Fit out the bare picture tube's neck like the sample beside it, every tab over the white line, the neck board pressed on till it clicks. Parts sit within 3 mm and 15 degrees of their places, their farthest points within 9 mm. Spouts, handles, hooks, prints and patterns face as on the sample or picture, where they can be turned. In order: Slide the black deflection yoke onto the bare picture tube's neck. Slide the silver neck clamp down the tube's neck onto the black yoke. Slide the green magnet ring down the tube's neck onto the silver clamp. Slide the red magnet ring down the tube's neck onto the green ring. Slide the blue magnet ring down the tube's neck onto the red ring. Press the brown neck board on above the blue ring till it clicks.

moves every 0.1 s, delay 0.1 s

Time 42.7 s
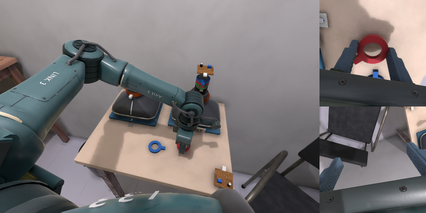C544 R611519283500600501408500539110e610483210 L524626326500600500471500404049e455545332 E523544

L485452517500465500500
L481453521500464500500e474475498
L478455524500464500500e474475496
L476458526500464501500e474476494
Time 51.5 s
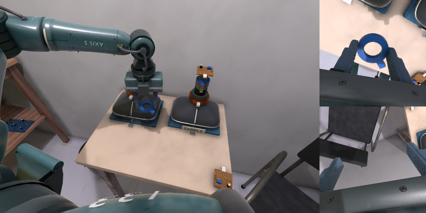C544 R611521283500600501408500539110e610484210 L489591345500600500600500497050e418525322 E523544

L485462536500527500500
L484465538500527501500
L483468541501527501500e508490501
L482474542501527500500e511491503
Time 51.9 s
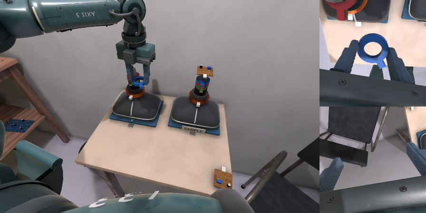C544 R611521283500600501408500539110e610484210 L482575360500600499591499459050e418522322 E523544

L482488541500526500500
L484503538500524501500
L490513525501518501500
L496516511501512500500
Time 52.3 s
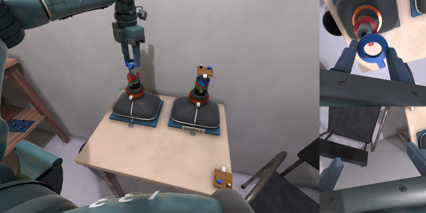C544 R611521283500600501408500539110e610484209 L475569377500600499570499428050e423521324 E523544

L498512503501507500500
L499505500
hold
hold
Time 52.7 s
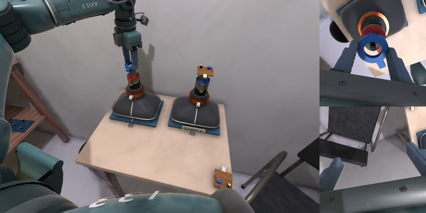C544 R611521283500600501408500539110e610484209 L473573380500600500561500421050e423523324 E523544

L501503500
L500506500
L500508500
L500509500
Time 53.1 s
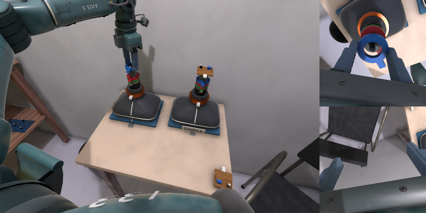C544 R611521283500600501408500539110e610484209 L473575380500600500561500421050e423524324 E523544

L500514500
L500517500
L500516500
L500511500
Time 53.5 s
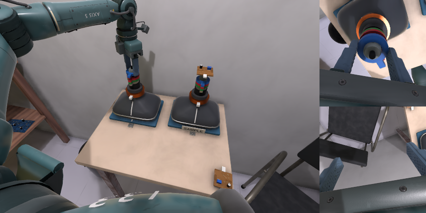C544 R611521283500600501408500539110e610484209 L473581380500600500561500421050e423526325 E523544

L500506500
hold
hold
L500501500500500500530
hold
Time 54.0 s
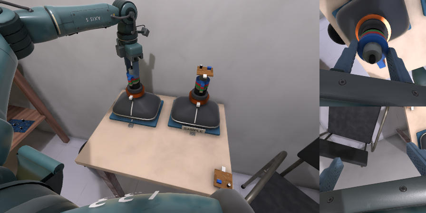C544 R611521283500600501408500539110e610484210 L473583380500600500561500421050e423527325 E523544

hold
hold
hold
hold
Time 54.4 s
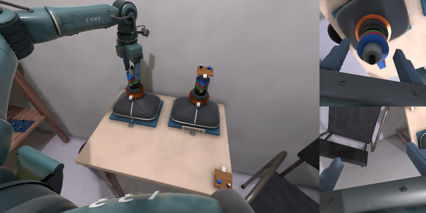C544 R611521283500600501408500539110e610484210 L473583380500600500561500421080e423527325 E523544

L500494499
L500486496
L502476490500498500500
L506467482500496500500
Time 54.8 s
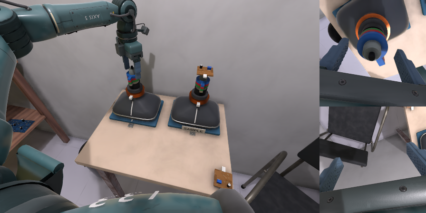C544 R611521283500600501408500539110e610484209 L473582379500600500561500421080e422526324 E523544

L514467474500494500500
L523477465500494500500e499486496
L530492461499494500500e503489498
L533504461499493500500
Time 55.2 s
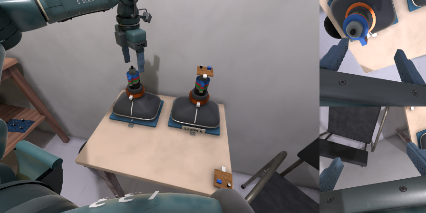C544 R611521283500600501408500539110e610484210 L479568368500600501567500425080e421521322 E523544

L534514463499493500500
L535520464500494499500
L534523465500494499500
L534525467500493500500
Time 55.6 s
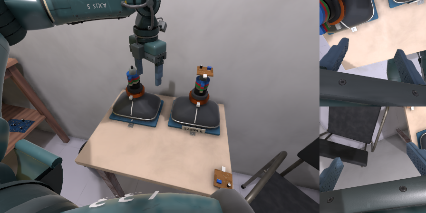C544 R611521283500600501408500539110e610484210 L492572355500600500573500431080e425520324 E523544

L533527469500493500500e525502508
L533528469499494499500e527501507
L532529469499494499500e528504507
L532530470500493500500e532510508
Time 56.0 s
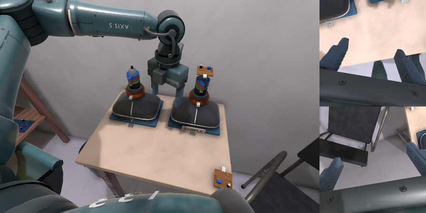C544 R611521283500600501408500539110e610484210 L508584339500600500580500440080e435520327 E523544

L533530471500493500500e534511507
L533530470500494499500e538509504
L532531470500494499500e538510502
L531531471500494500500e538515501
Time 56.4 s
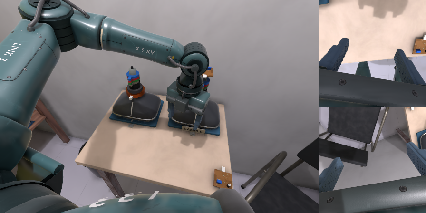C544 R611521283500600501408500539110e610484209 L523597326500600500585500448080e450524330 E523544

L532530471500493500500e539517499
L532530471500493499500e540517496
L532530470500494499500e540517493
L533529470500494500500
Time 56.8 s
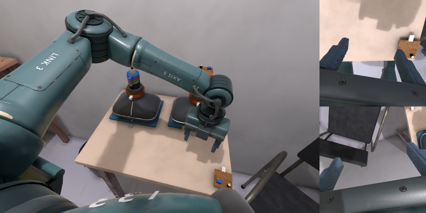C544 R611521283500600501408500539110e610484209 L536611314500600500590500456080e467531330 E523544

L532527470500494500500
L530524471500494500500
L525519476500495499500
L519512482500497499500
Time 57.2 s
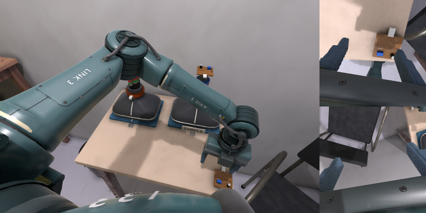C544 R611521283500600501408500539110e610484210 L550622301499600500594500465080e485539324 E523544

L511506489500498499500
hold
hold
L500500501
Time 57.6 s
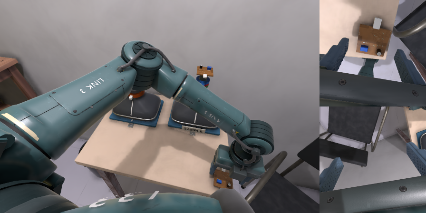C544 R611521283500600501408500539110e610484210 L555626296500600500595500468080e491542321 E523544

hold
L500503500
L500509500
L500514500500499500500
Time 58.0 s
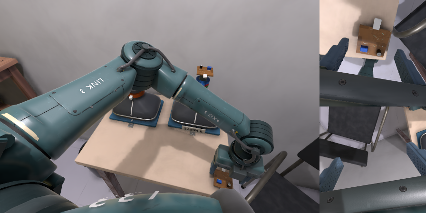C544 R611521283500600501408500539110e610484210 L556626296500600500595499468080e491542321 E523544

L499516500
L499515500
L500512500
L500508500
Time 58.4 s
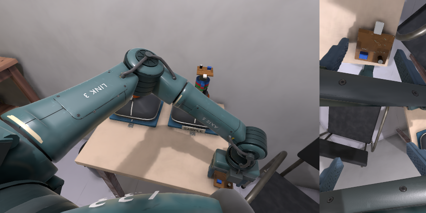C544 R611521283500600501408500539110e610484209 L555632296500600500595499469080e491546321 E523544

hold
hold
hold
L500500500500500500460
L500500500500500501460
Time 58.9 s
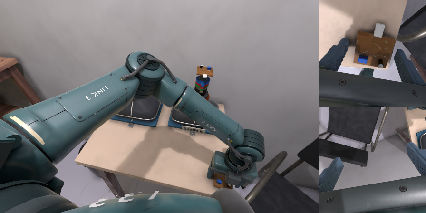C544 R611521283500600501408500539110e610484210 L555634296500600500595499469080e492548320 E523544

L500500500500500501460
L500500500500500500460
L500500500500500500460
L500500500500500500490
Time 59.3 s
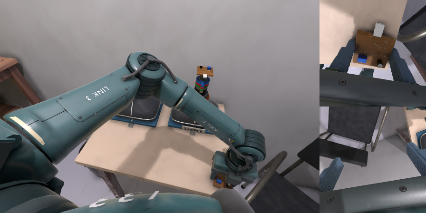C544 R611521283500600501408500539110e610484210 L555634296500600500595500469057e492548320 E523544

L499495501500501500490
L497486504500502500490
L493477510500510500500
L487470518500523500500
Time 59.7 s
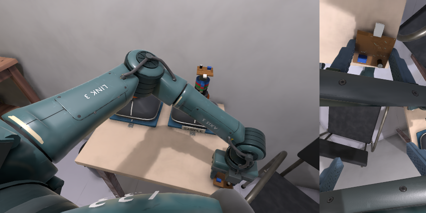C544 R611521283500600501408500539110e610484209 L555633297500600500595500468057e491546321 E523544

L481468525500532500500
L477469529500535500500
L476471531500536500500
L475473533500536500500
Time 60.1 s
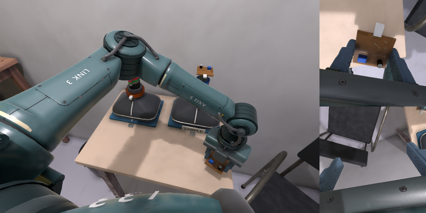C544 R611521283500600501408500539110e610484209 L549620305500600500578500437057e480537326 E523544

L474474534500536500500
L473475534500537501500
L474476534500537501500
L474477535500537501500e469487502
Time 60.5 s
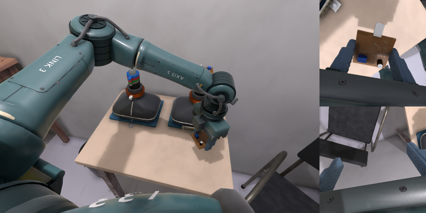C544 R611521283500600501408500539110e610484209 L536607321500600500529500404057e464532330 E523544

L473477536500537500500e469489501
L473477535500537500500
L473478535500537500500
L473479535500537501500
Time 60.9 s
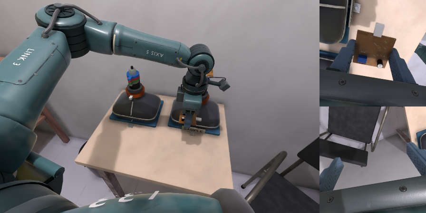C544 R611521283500600501408500539110e610484209 L524598335501600500475500403057e451528331 E523544

L473479535500537501500
L473478536500537500500
L472479536500537500500
L472479536500537500500
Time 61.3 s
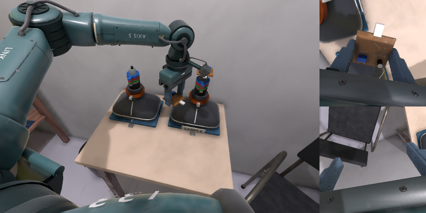C544 R611521283500600501408500539110e610484209 L512588350500600500429500430057e441527330 E523544

L473479535500537500500
L473478535501537500500
L474479535501536501500
L475479533500534501500
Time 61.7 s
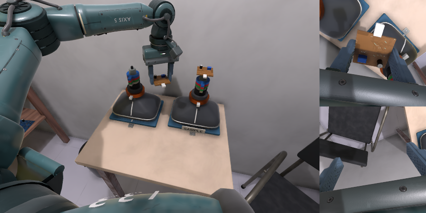C544 R611521283500600501408500539110e610484209 L500579365501600500403501476057e435526329 E523544

L480481526500529501500
L486485518500521500500
L493491510500512500500
L498496504500505500500
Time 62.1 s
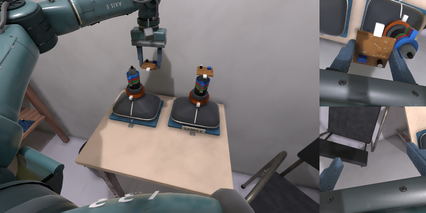C544 R611521283500600501408500539110e610484209 L492571376500600500402500517057e435525328 E523544

hold
hold
hold
L491500501e494496498
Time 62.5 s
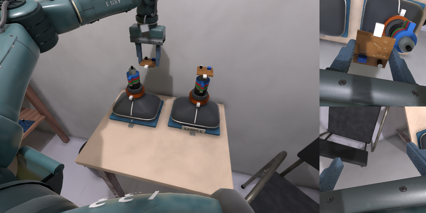C544 R611521283500600501408500539110e610484209 L491570377500600500402500522057e435525328 E523544

L482500502
L474500504
L471500504500499500500
L472500504
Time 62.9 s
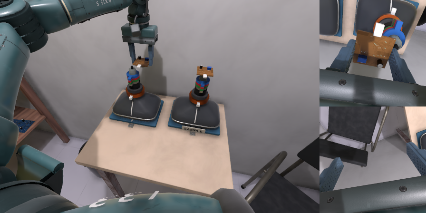C544 R611521283500600501408500539110e610484209 L483570379501600500402501522057e430524327 E523544

L476501503
L484502502500500501500
L492504502
L497505501
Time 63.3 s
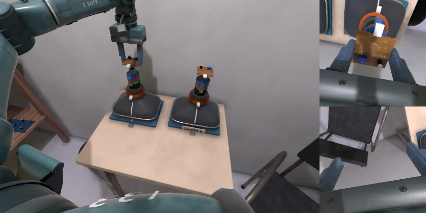C544 R611521283500600501408500539110e610484209 L474571380500600500402500521057e424525325 E523544

L499505500
L500506500
L500507500
L500508499
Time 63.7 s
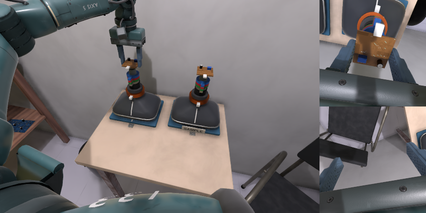C544 R611521283500600501408500539110e610484210 L474573380500600500402500521057e423526325 E523544

L501507499
L501504499
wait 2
L501509499
L501513499
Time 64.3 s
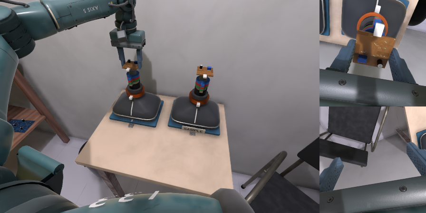C544 R611521283500600501408500539110e610484210 L474575380500600500402500521057e423527325 E523544

L501518499
L500522499
L500525499
L501526499
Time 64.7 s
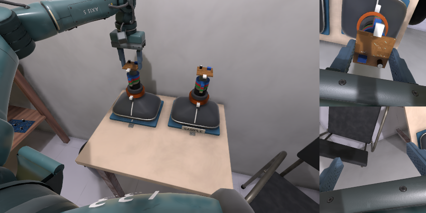C544 R611521283500600501408500539110e610484210 L474575381501600502402500520057e423527326 E523544

hold
L501524499
L501518499
L501510499
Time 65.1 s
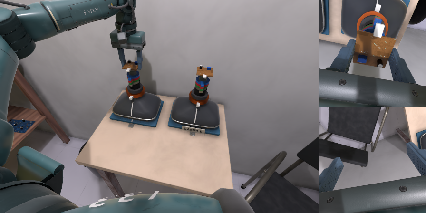C544 R611521283500600501408500539110e610484210 L474575381500600502402500521057e423528326 E523544

L501504499
L501499499
L501498499
L501497499
